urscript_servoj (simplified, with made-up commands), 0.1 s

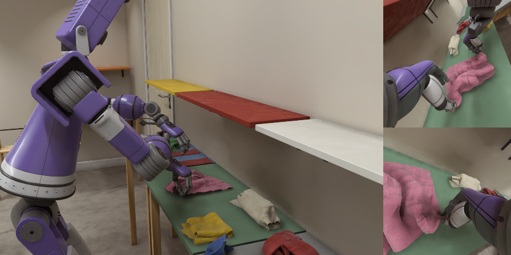R joints 58 3 -80 86 5 -103 107, 420 56 35, 0 0 -100, 84 -55 0, 0, tips 15 41 123, 21 55 125, 4 52 124, -13 49 121. L joints 38 66 -34 103 85 -44 -42, 467 279 135, 19 0 -98, -56 82 -11, 54, tips 15 -12 124, 21 -81 125, 4 -81 126, -13 -82 121. Torso joints 491. Base. Camera 17 -1287 605, 31 93 -22, 95 -32 -2
right: servoj([1.0174, 0.0490, -1.4047, 1.5034, 0.0866, -1.8044, 1.8674])
right: rq_move(255)
right: set_thumb([0.015, 0.041, 0.123])
right: set_index([0.021, 0.055, 0.125])
right: set_middle([0.004, 0.052, 0.124])
right: set_ring([-0.013, 0.049, 0.121])
left: servoj([0.6684, 1.1514, -0.5892, 1.7972, 1.4897, -0.7663, -0.7369])
left: rq_move(111)
left: set_thumb([0.015, -0.012, 0.124])
left: set_index([0.021, -0.081, 0.125])
left: set_middle([0.004, -0.081, 0.126])
left: set_ring([-0.013, -0.082, 0.121])
set_torso([0.491])
set_base([0.000, 0.000, 0.0000])

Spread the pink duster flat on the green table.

right: servoj([1.0053, 0.0999, -1.4108, 1.6054, 0.0888, -1.8338, 1.8497])
right: set_thumb([0.016, 0.047, 0.121])
right: set_index([0.020, 0.049, 0.123])
left: set_thumb([0.015, -0.013, 0.124])
left: set_index([0.021, -0.082, 0.125])
set_base([0.000, 0.000, -0.0001])
